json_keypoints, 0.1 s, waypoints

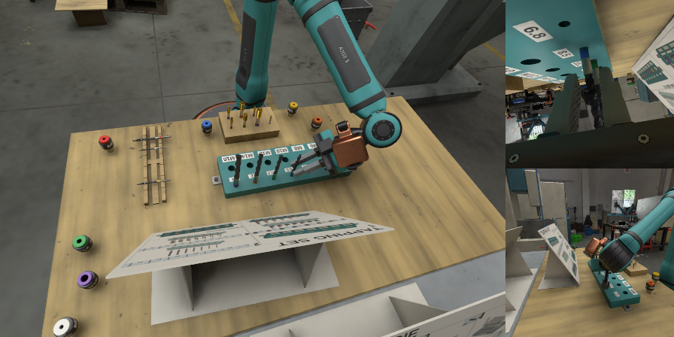R 487 -99 67, -21 -78 -59, 97 -26 0, 20. Camera 751 -438 627, -46 33 -83, 45 89 11
{"arm": {"points": [511.6, -5.4, 137.0, 467.3, -94.2, 66.7, 505.8, -104.6, 66.8]}}

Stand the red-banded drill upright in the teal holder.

{"arm": {"points": [516.0, 9.8, 155.3, 471.3, -78.5, 84.6, 510.4, -89.0, 84.5]}}
